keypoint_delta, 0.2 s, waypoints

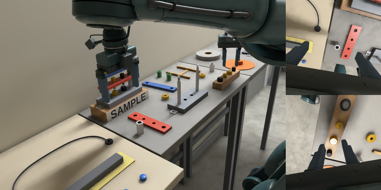R 343 376 989, 0 100 0, -98 0 20, 39. L -85 304 645, 0 100 0, 66 0 75, 110. Base. Camera 456, -3 45 89, 100 7 0

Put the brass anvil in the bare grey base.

R500530502500500500500500500 L500499501 B499500500
